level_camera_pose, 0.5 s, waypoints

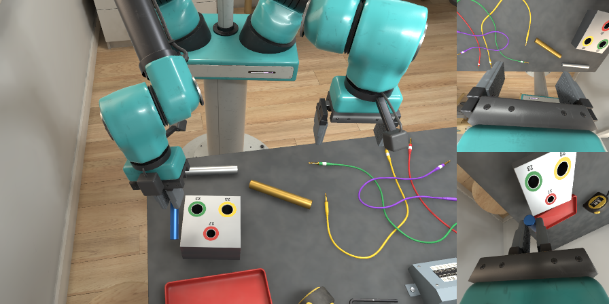R -103 576 362, 23 96 -17, 96 -25 -12, 15. L 208 456 416, 0 100 0, -100 0 2, 94. Camera 732, 0 77 63, 100 0 0
R474644341523596483596475488015 L552614354500600500400500502094

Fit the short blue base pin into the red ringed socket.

R481634338542591509577470444000
